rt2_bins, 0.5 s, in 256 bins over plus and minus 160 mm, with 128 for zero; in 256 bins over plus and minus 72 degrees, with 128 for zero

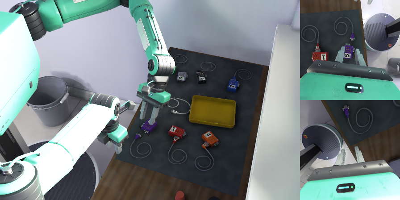R 475 -20 62, 1 0 -100, 94 -35 1, 32. L 547 132 56, -15 -43 -89, -94 35 -1, 34. Camera 797 -540 941, -22 64 -74, 96 28 -4

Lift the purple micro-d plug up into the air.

0 100 71 136 128 128 128 182 114 100 118 162 116 126 177
